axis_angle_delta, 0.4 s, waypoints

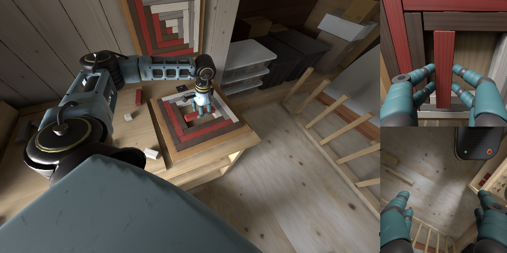R 310 -351 210, 0 0 -100, 0 100 0, 112, tips 19 -66 131, 19 66 131, -19 66 131, -19 -66 131. L 465 262 76, 0 0 -100, 48 88 0, 24, tips 18 20 130, 19 -20 131, -19 -20 131, -19 20 131. Base. Head 38 55. Camera 109 45 552, 45 35 -82, 61 -79 0

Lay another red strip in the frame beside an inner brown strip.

right position: 0.0 0.0 0.0; thumb: 0.0 0.0 0.0; index: 0.0 0.0 0.0; middle: 0.0 0.0 0.0; ring: 0.0 0.0 0.0
left position: -0.1 -0.1 -0.8; gripper: 0.9; thumb: 0.0 -1.2 -0.4; index: 0.0 2.0 -0.8; middle: 0.0 1.8 -0.7; ring: 0.0 -1.8 -0.7
head: -0.1 0.0
